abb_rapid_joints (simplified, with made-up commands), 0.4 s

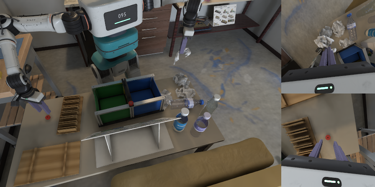R joints 84 121 -110 109 -95 65 -142, 169 -589 830, 0 0 -100, -75 -66 0, 48. L joints 104 58 -89 115 -78 98 -72, 397 252 1038, 0 -1 -100, 76 -65 0, 2. Torso joints 383. Base. Camera 892 -409 1616, -50 36 -79, 58 82 1
T_ROB_R: MoveAbsJ [83.7,120.7,-109.9,108.9,-95.4,65.2,-142.3], v10, fine, tool0;
T_ROB_R: g_MoveTo 48.1;
T_ROB_L: MoveAbsJ [103.6,58.4,-89.1,115.4,-77.8,97.8,-72.5], v10, fine, tool0;
T_ROB_L: g_MoveTo 2.3;
Set_torso [383.0];
Set_base [0.0,0.0,0.0];

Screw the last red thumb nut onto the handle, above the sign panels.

T_ROB_R: MoveAbsJ [84.2,115.8,-116.2,104.0,-95.6,59.1,-143.0], v100, fine, tool0;
T_ROB_L: MoveAbsJ [103.7,58.3,-89.1,115.4,-77.7,97.9,-72.5], v10, fine, tool0;
T_ROB_L: g_MoveTo 0.0;
Set_torso [382.0];
Set_base [0.1,0.0,0.0];
